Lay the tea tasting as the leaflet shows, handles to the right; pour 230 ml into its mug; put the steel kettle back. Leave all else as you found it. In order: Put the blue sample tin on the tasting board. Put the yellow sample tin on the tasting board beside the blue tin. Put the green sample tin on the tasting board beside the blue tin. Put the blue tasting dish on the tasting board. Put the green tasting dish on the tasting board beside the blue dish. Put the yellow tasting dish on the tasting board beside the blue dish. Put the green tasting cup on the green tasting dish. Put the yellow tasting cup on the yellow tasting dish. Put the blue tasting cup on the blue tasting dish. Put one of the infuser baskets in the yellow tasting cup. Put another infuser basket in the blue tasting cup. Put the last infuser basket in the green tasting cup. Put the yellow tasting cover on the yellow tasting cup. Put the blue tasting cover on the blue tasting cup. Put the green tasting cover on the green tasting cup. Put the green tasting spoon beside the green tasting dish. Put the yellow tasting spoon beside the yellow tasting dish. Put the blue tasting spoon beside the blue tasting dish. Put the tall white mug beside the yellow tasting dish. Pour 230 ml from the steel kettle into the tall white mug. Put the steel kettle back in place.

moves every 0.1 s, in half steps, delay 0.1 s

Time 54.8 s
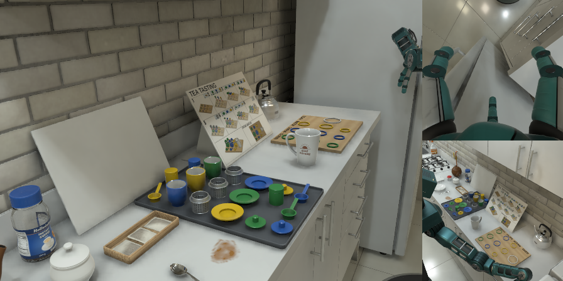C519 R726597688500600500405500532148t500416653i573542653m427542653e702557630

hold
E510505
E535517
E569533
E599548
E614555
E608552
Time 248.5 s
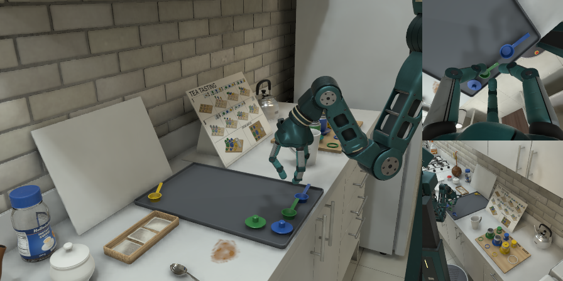C519 R545607482499600501595501469027t500478653i519511652m481511653e604600487

R458524401498474501500
R458522408498478501500
R469522427498484501500
R477518451498488501500
R489510476
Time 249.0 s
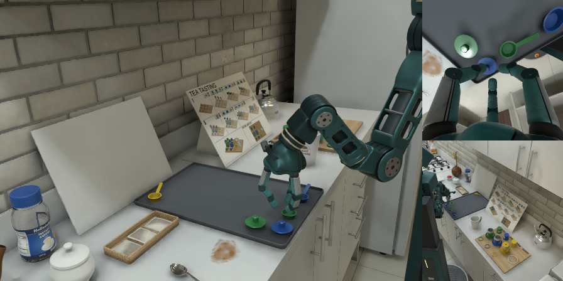C519 R535614458501600501599499490027t500478653i519511652m481511653e600596478

R496502493
hold
hold
hold
R500512500
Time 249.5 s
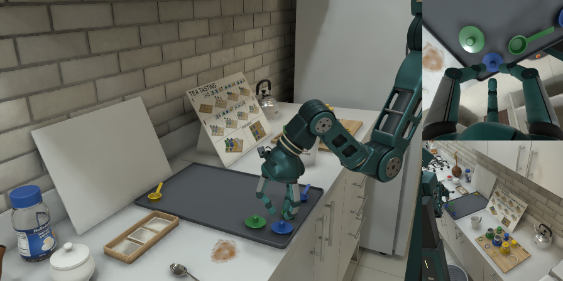C519 R534615455500600500600500492027t500478653i519511652m481511653e600596477

R502524499
R502530499
R500528500
R500526500
R500520500
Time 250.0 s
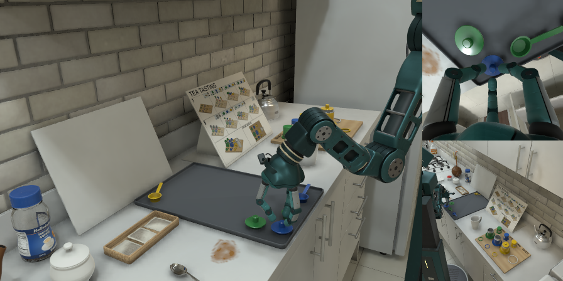C519 R534620455500600500600500492027t500478653i519511652m481511653e602597479

R500512500
R500504500
hold
hold
Rt500505500i496498500m505497500
hold
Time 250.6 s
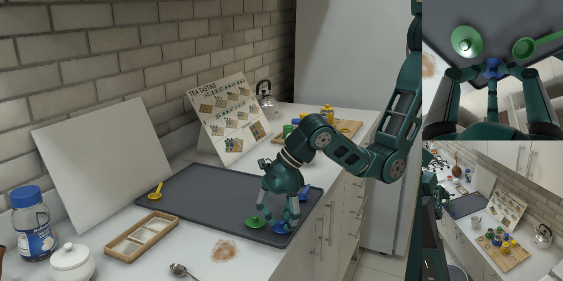C519 R534623455500600500600500492027t500478653i519511652m481511653e603598479

Rt500505500i496498500m505497500
Rt500505500i496498500m505497500
Rt500505500i496498500m505497500
Rt500505500i496498500m505497500
Rt500502499i499499499m503498498
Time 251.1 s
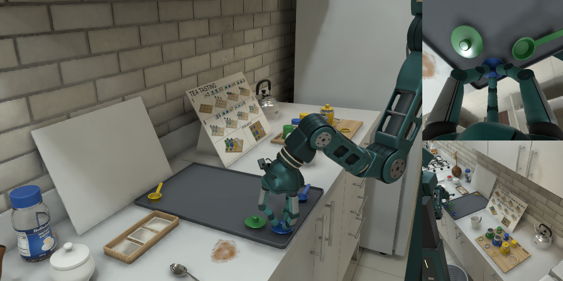C519 R534623455500600500600500492014t500485653i514508653m487507653e603598479

Rt500504498i494497497m507496496
Rt500508495i490494494m511494493
Rt500509495i489493494m512493493
R500490500
R501470502
R504448514500502500500
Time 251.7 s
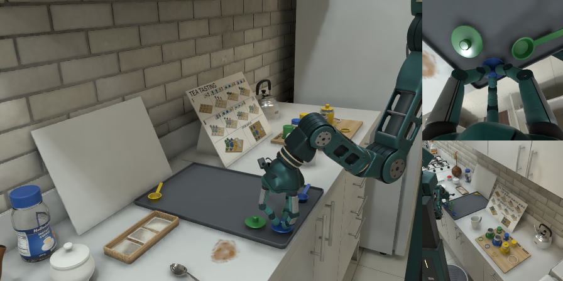C519 R534622455500600500600500492011t500486652i513507652m489507653e603598479

R512430533500508500500
R523432559500514500500
R532448584500520500500
R537464603500524500500
R536470608501528502500
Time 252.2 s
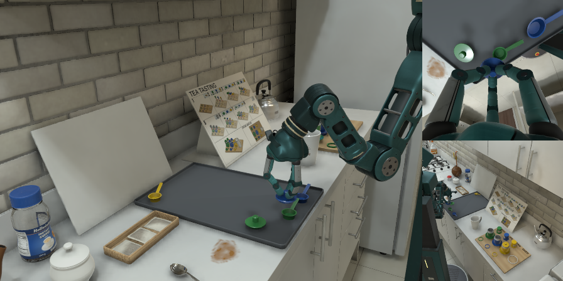C519 R539607469499600499598501481011t500487652i513507652m489507653e600597481

R527470609502530506500
R515466610503530512500
R509466612505530516500
R510466613505532516500
R515470613506534513500
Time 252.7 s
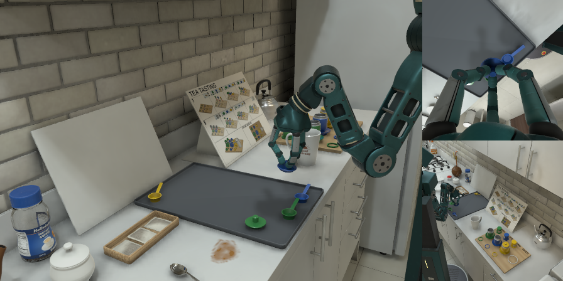C519 R545599497490599502590510457011t500487652i513507652m489507653e602599490

R519474612507534510500
R523478612506534506500
R525482610507536503500
R530484610506536501500
R534486609506536501500
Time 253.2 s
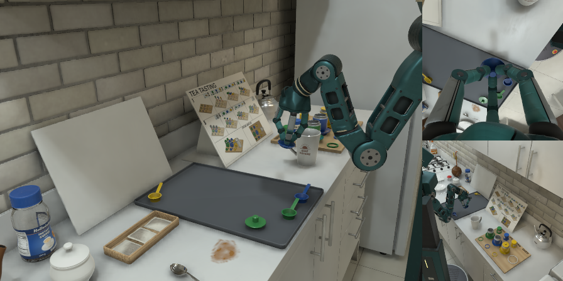C519 R550593525485598511571518432011t500487652i513507652m489507653e601598500

R540484608504536502500
R543482606505536504500
R547482603505536504500
R551486603501536502500
R553492602500536500500
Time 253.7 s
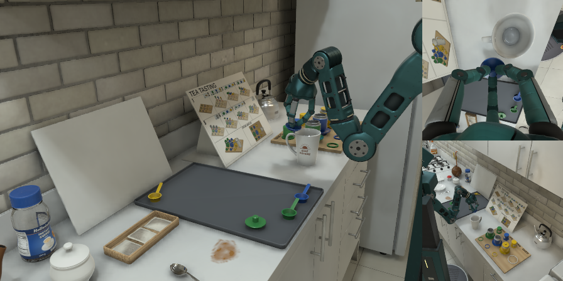C519 R560589550486598517549522415011t500487652i513507652m489507653e601597512

R556496602496536498500
R559502600495536496500
R561504599492536496500
R561508596489536495500
R564512597485536496500
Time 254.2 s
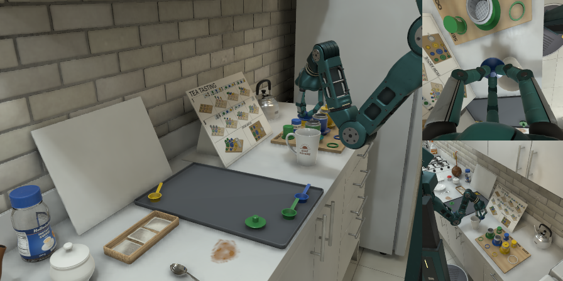C519 R577589578494599515517515403011t500487652i513507652m489507653e604593527

R566516596483534497500
R566518596481534496500
R560516597485530496500
R551510603492526498500
R542506604499520498500
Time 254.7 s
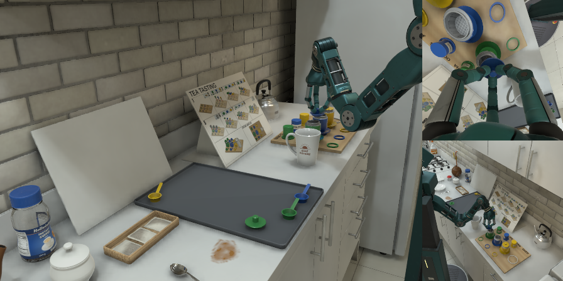C519 R594593603500600500488500401011t500487652i513507652m489507653e610585544

R540504603502518499500
R533508586503514501500
R523514559503508501500
R510514534503504501500
hold
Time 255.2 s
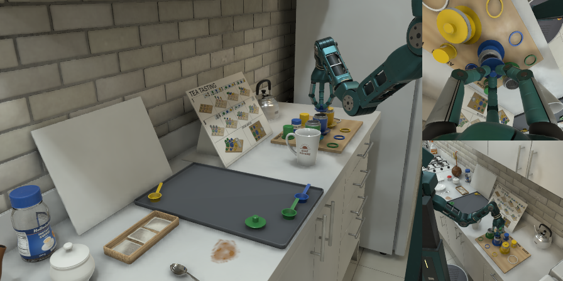C519 R603596624500600499476499403011t500487652i513507652m489507653e615576556

hold
hold
R499502498502500499500
hold
R500500500
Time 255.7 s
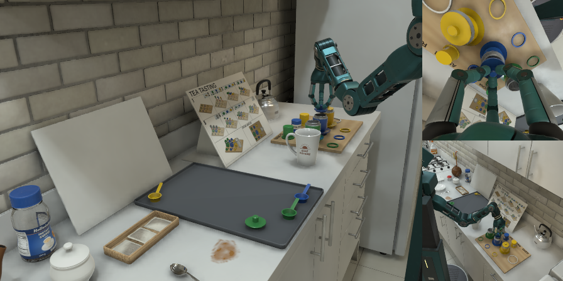C519 R603596625500600500475500403011t500487652i513507652m489507653e615576556

R500500500
R500502500498500501500
R500504500497500502500
R500506500497500502500
R500508500497500502500
R500510500t500507497i489493494
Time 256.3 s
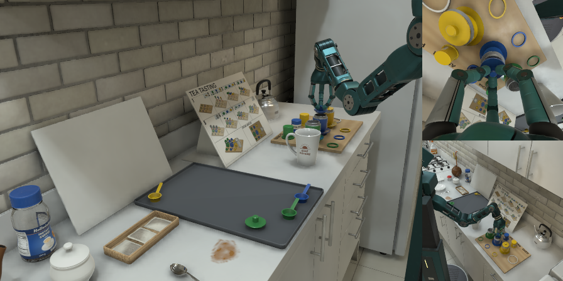C519 R603597625499600498475498403011t500487652i513507652m489507653e615576556

R500508500
R500510500
R500510500
R500510500
R502510499
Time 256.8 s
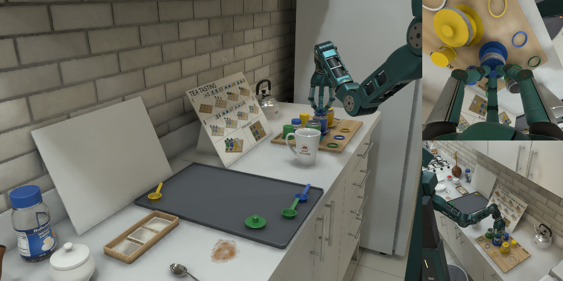C519 R603600625498600497475497403011t500486652i513507652m489507653e616577556

R502512499
hold
R500504500
hold
hold
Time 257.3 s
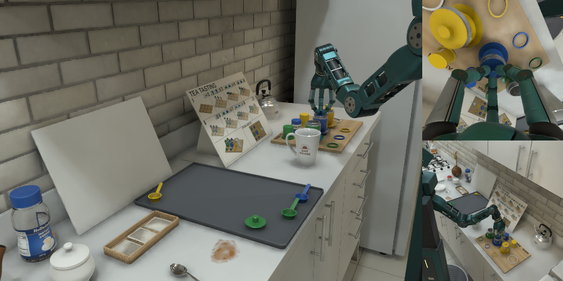C519 R603602625498600498475497403012t500486652i513508652m488507653e616578555

Rt500506497i492495495m509496495
Rt500502499i497498498m503498498
Rt500499500i501500500m499500500
Rt500498500i501501500m499501500
Rt500498500i501501500m499501500
Rt500498500i502501500m498501500
Rt500494500i505503500m494504500
Rt500492500i505503500m492504499
Rt500492501m495503500
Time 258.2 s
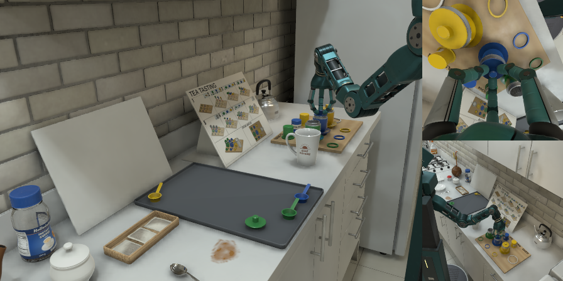C519 R603602625498600498475497403021t500482652i517510652m484509653e616578555

Rt500494500
R500498500t500496501
R499480498t500501500i498499500m502499499
R494462492500498500500t500507498i494496497m506496497
R478462459500492500500t500510496i490494495m510494495
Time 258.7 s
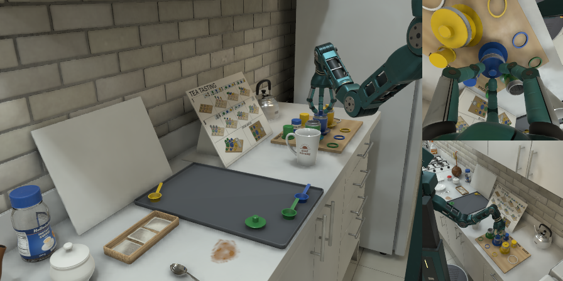C519 R603600625498600498475497403028t500476652i519511652m481511652e616577555

R461476423500486500500t500499500i501500500m499500500
R450490399500482500500t500497502i505503503m495503503
R448494393500478500500
R445496392500476500500t500499501
R442496394500474500500
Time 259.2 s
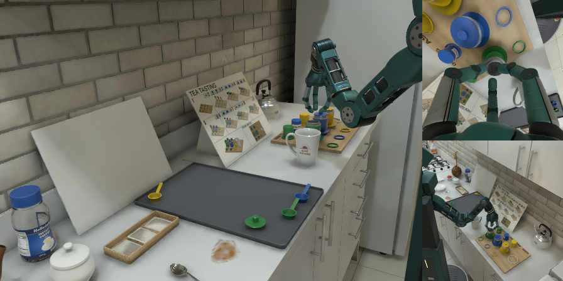C519 R592595604498600499489499401027t500478652i518511652m481511652e611583547

R435494399506470501500
R430490402511466502500
R429492403512466504500
R429494403509464503500
R432498401507464503500
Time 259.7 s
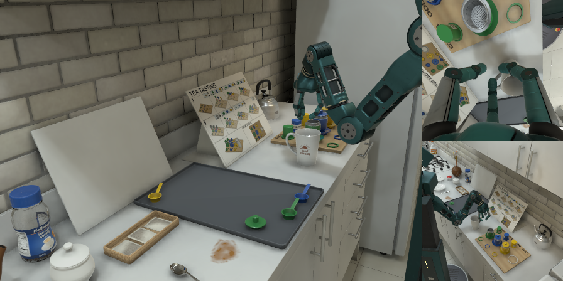C519 R575593579496600507517507402027t500478652i519511653m481511653e604591532

R435500399505464504500
R438504399502464503500
R442506397499464503500
R445510395498464501500
R449512394497466499500
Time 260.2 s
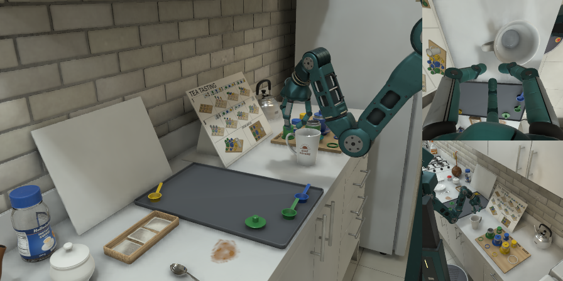C519 R558594553492599509547511412027t500478652i519511653m481511653e600595517

R451514393496466498500
R455518393495464496500
R460520392494464494500
R463522390493466493500
R468526389493468490500
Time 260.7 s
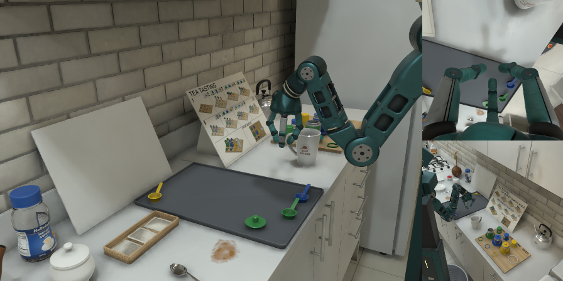C519 R546598526494600503572507431027t500478652i519511653m481511653e598597504

R471528387493468490500
R468526389496468493500
R460526392497468495500
R452526395499468498500
R450526396498470501500
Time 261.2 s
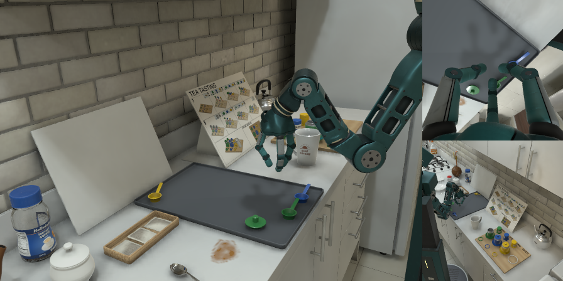C519 R537605497501600500589499454027t500478652i519511653m481511653e596596493

R449526397498472501500
R447526398498472501500
R448524400499474503500
R453524407499478503500
R460522426499484503500
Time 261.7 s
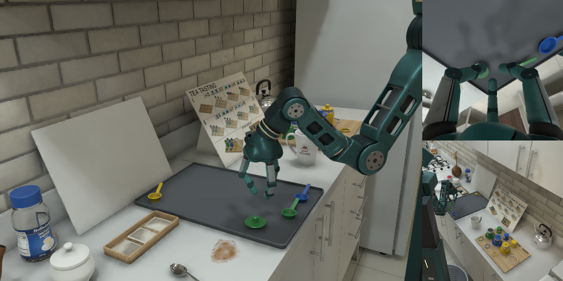C519 R524612471501600500597499477027t500478652i519511653m481511653e592593483

R471520449498490504500
R486512476
R496502493498498501500
hold
R499500503
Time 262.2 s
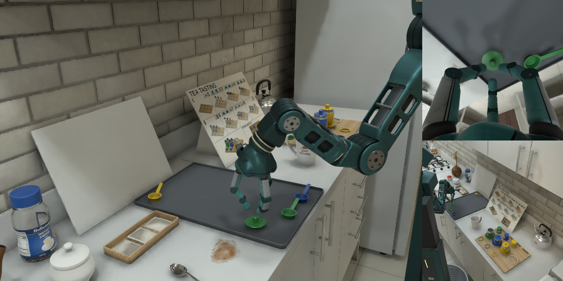C519 R519615462500600500599500484027t500478652i519511653m481511653e590591478

hold
hold
R498512501
R498524504
R499530503
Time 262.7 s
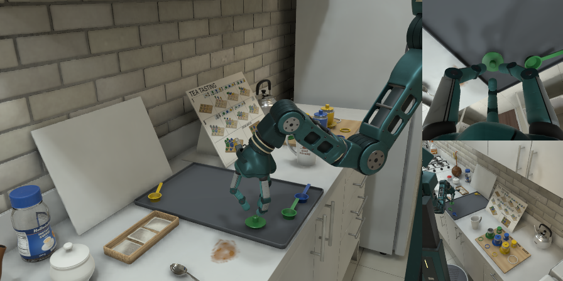C519 R519616462500600499599500484027t500478652i519511653m481511653e590591479

R500528500501500502500
R500526500
R500522500
R500512500
hold
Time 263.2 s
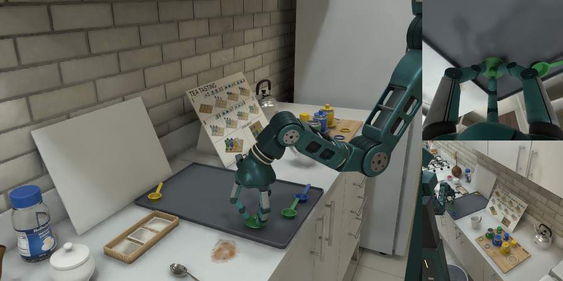C519 R518623462500600500599500484027t500478652i519511653m481511653e592593480

hold
Rt500502500i497499500m503498500
Rt500505500i496497500m505497500
hold
Rt500505500i495497500m505497500
Rt500505500i495497500m505497500
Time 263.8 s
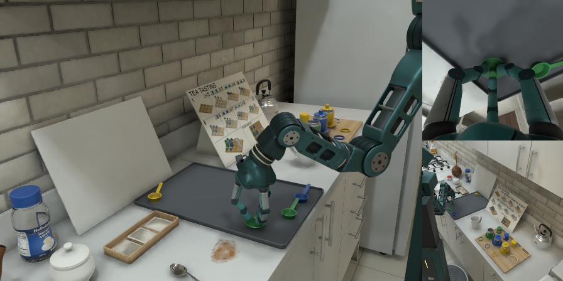C519 R518623462500600500599500484018t500482652i515509653m485509653e593593480

Rt500505500i495497500m505497500
Rt500499500i499500499
Rt500503498i495497497m505497497
Rt500507496i491495494m509495494
Rt500507497i491495495
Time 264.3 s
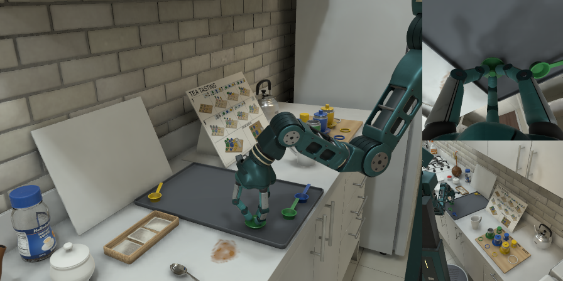C519 R519623462500600500599500484012t500485652i513507653m488507653e593593480

R501498502m507496496
R503484505500502500500i492495496
R507468514500504500500
R519460543500510500500
R535462571500516500500
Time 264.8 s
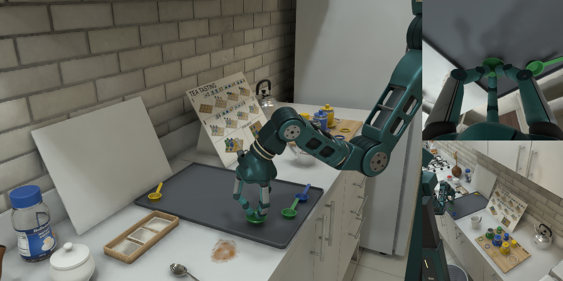C519 R520619464499600500598501482011t500485652i512507652m489507652e592593480

R545464590500520500500
R547462596500522500500t500507497i491494495m509495495
R548464598501524497500t500508496i490493494m510494494
R548464598501526497500i489493494
R548466598502528499500i489493494
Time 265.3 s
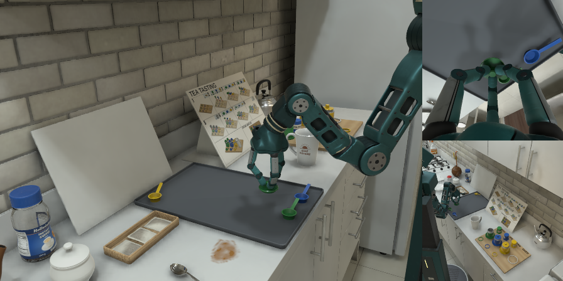C519 R531610487499600499593500464011t500486652i512507652m489506652e596596488

R548466598502528499500i489493494
R543466601501530502500i489493494
R535466604503530505500
R529466606506530508500
R526466605507530510500
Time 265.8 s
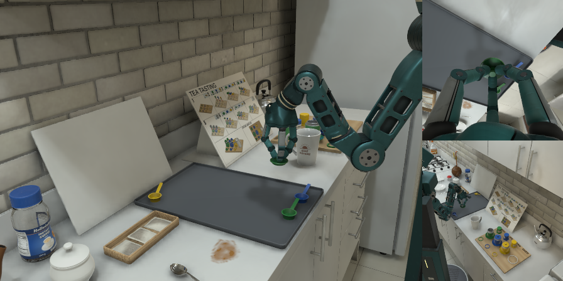C519 R542601513496600501581504441011t500486652i512507652m489506652e598597497

R526468605508532509500
R531470604507532507500
R536472606506532506500
R540474603506532506500t500507497i491493495m508495495
R543478601507532503500t500506497i492494496m507496496
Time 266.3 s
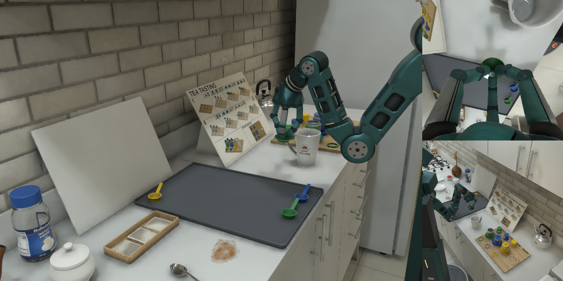C519 R551593540490599508561512421011t500486652i512507652m489506652e597596508

R546480602506532501500t500507497i491493495m508495495
R550482601503532501500t500506497i492494496m508495496
R553486599502532499500t500507497i491493495
R557488597499534498500t500508497i490492495m510494495
R558492596498534497500t500508496i490492494m510494494
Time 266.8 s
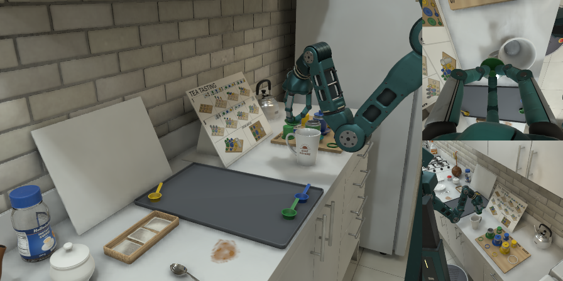C519 R564589566492599512536514408011t500486652i512507652m489507652e599593521

R561494596496532498500i490492494
R565496594493532497500i490492494
R568500592491532497500i490492494
R568504589488532496500i490492494
R565512587488530496500i490492494
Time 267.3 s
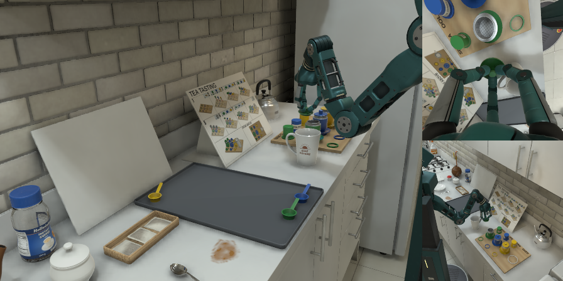C519 R581588590497600507508507401011t500486652i512507652m489506652e603588537

R558520577491526497500i490492494
R539534551494518499500i490492494
R517538525i490492494
R503528505i490492494m510494495
R499510498502500499500t500506498i493494496m506496497
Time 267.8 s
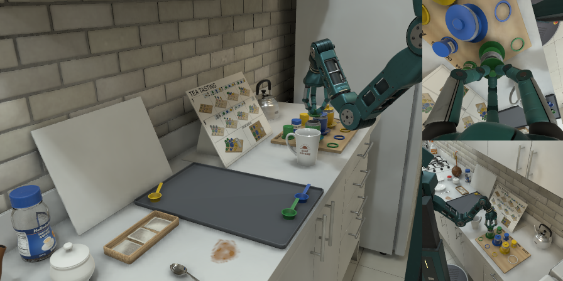C519 R591595603499600500492500400011t500486652i512507652m489506652e610585545

R499502498502500499500i493494496
Ri493494496
Ri493494496
R497502499t500506497i493493496
R494506499i493493496
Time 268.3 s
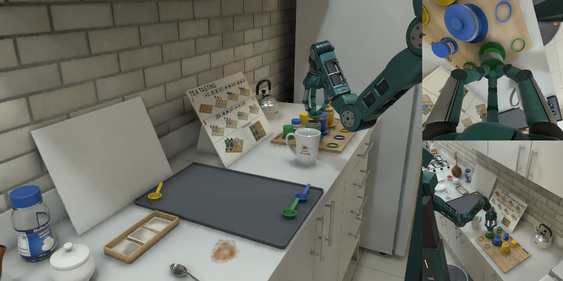C519 R591596603500600500492500400011t500485652i512507652m489507652e610585544

R494508499499500498500i493493496
R494508499i493493496
R497508499i493493496
R500510500i493493496
R500510500i493493496
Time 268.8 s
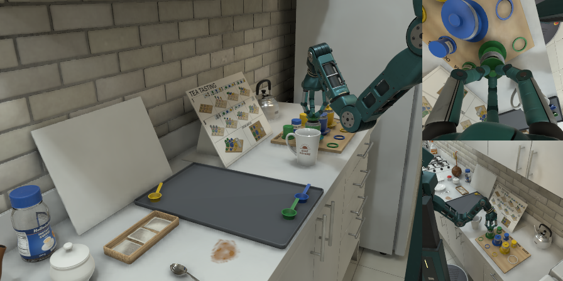C519 R590598603501600500492500400011t500485652i512507653m489507652e610586543

R500510500i493493496
R500510500i493493496
R500510500i493493496m506496497
R502510499i493493495
R502510499i493493495
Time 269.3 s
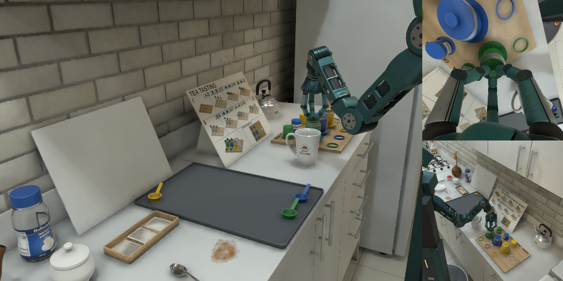C519 R590601603500600500492500400011t500485652i512507653m489507653e610587542

Ri493493496
Ri493493496
Rt500507497i492493496
Ri492493495m507496496
Rt500505498i494494497m505497498
Rt500502499i498498499m502499499
Rt500499500i501500500m499500500
Rt500499500i501501500m499501500
Rt500498500i502501500m498501500
Rt500498500i502501500m498501500
Rt500494500i505503500m494503500
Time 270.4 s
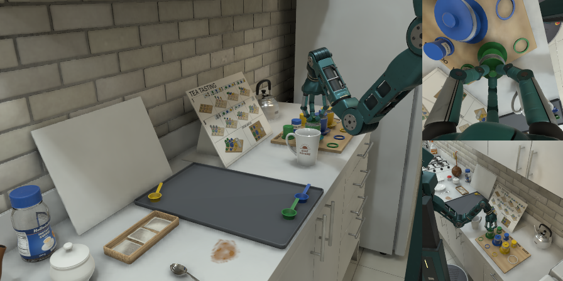C519 R590602603500600500492500400015t500484652i514508653m487508653e611588541

R500500500m494503500
hold
hold
R500498500
R500484500
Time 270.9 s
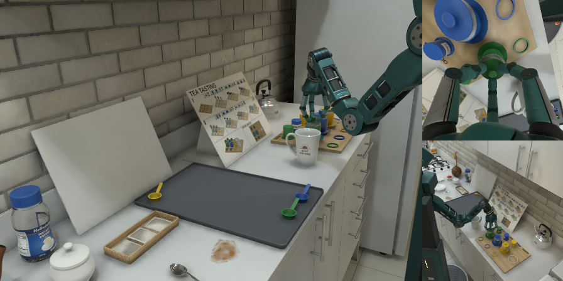C519 R590602603500600500492500400027t500478652i519511653m481511653e611588541

R500470500
R498462497
R497464492
R498476494
hold
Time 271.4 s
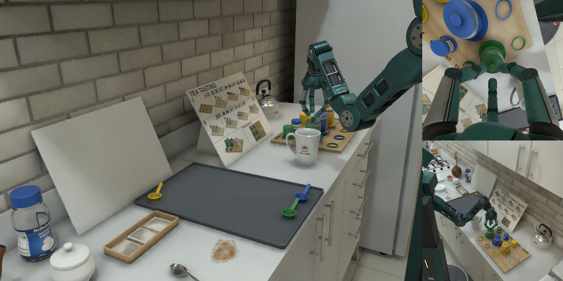C519 R590595603500600500492500400027t500478652i519511653m481511653e609585544

hold
R500500500
R499496498t500498500i502501500m498501500
R493484490500498500500t500492500i507504500m493504500
R487472477503496501500t500491500i508505500m492504500
R470474451511490502500
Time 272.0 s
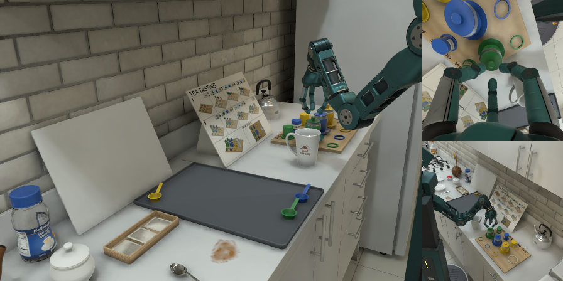C519 R589593602500600500492500400032t500475652i521512653m479512653e608584545

R452482424517484503500
R444490405518478505500
R444492401517476503500
R443498399512476504500
R445502399509476503500
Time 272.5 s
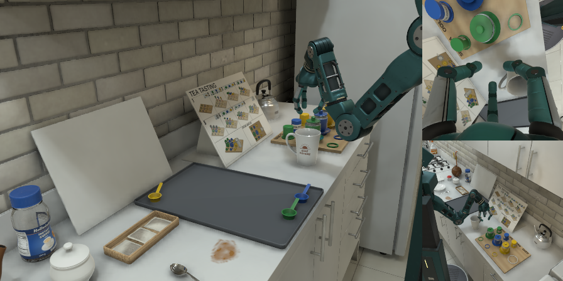C519 R578588583497599513507513401046t500469652i527516653m473516653e603590532

R448506400505476504500
R450508399504474502500
R450512396501474502500
R455516396499472503500
R458518396498472501500
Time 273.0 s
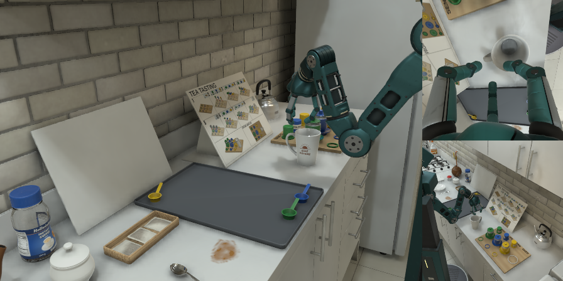C519 R564590558491598518528520406046t500469652i527516653m473516653e600595515

R460520397496472501500
R464524394494472499500
R467526395493472497500
R471528394492474496500
R474528395492474496500
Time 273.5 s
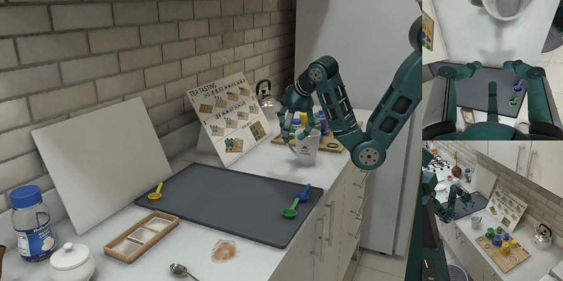C519 R553595531487598513550518415046t500469652i527516653m473516653e602599501

R478532395491476494500
R483534394491476494500
R485538395492476491500
R488540395492478488500
R491542396492480488500
